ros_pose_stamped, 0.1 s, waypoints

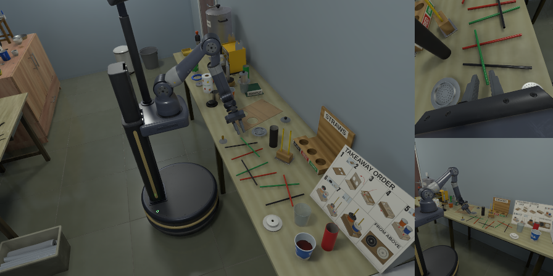R 439 -229 843, 13 -66 -74, -98 -20 1, 24. Base. Camera 14 -1531 1938, 13 76 -63, 96 -25 -11
pose: {position: {x: 0.4390, y: -0.2288, z: 0.8432}, orientation: {x: 0.724, y: -0.587, z: 0.279, w: 0.230}}
gripper: {position: 0.0243}
base: {forward: 0.0000, left: 0.0000, turn_left: 0.000}

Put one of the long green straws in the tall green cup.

pose: {position: {x: 0.4385, y: -0.2290, z: 0.8430}, orientation: {x: 0.724, y: -0.587, z: 0.279, w: 0.230}}
base: {forward: 0.0002, left: 0.0004, turn_left: -0.001}
